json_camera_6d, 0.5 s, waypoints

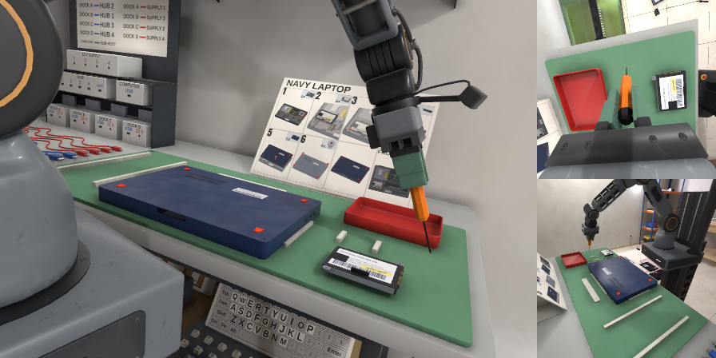R 219 -2 544, 26 96 8, -46 19 -87, 18. Base. Camera 257, 12 -96 -27
{"arm": {"position": [0.219, -0.002, 0.544], "rotation": [0.851, -0.193, -0.489, -0.456, 0.193, -0.869], "gripper": 0.018}, "base": [0.000, 0.000, 0.000]}

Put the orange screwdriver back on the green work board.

{"arm": {"position": [0.219, 0.014, 0.548], "rotation": [0.847, -0.204, -0.490, -0.456, 0.195, -0.868], "gripper": 0.008}, "base": [0.000, 0.000, 0.000]}
